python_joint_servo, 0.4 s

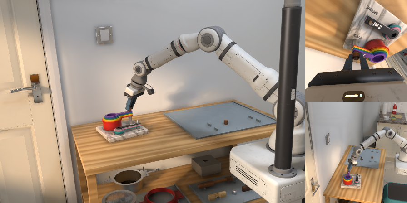R joints -38 45 72 0 37 -1, 657 459 112, 34 26 -90, -61 79 0, 21. Torso joints 403. Base. Camera -833 854 571, 91 -32 -27, -34 -94 -6
arm.servo_j([-0.655, 0.787, 1.257, 0.003, 0.652, -0.009])
arm.gripper.move(0.021)
torso.move(0.403)
base.move(0.000, 0.000, 0.000)

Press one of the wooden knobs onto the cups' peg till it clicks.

arm.servo_j([-0.653, 0.775, 1.265, 0.004, 0.657, -0.011])
arm.gripper.move(0.033)
